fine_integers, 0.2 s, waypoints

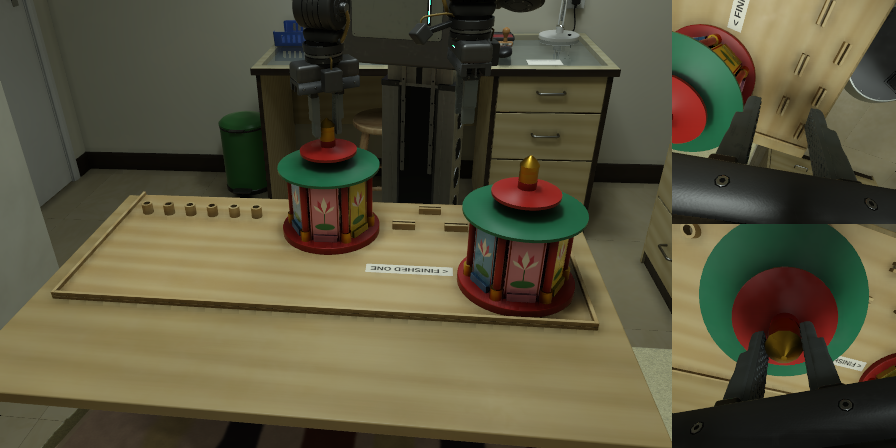R 549 14 215, 0 0 -100, -71 70 0, 29. L 508 249 258, 0 0 -100, -91 -43 0, 40. Base. Camera 1472 455 595, -79 -37 -49, -40 91 -4
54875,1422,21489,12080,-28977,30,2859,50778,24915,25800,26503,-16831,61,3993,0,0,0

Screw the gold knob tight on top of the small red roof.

54947,1353,21471,11988,-28988,-5,5559,50796,24911,25815,26463,-16806,140,3993,26,-1,-2
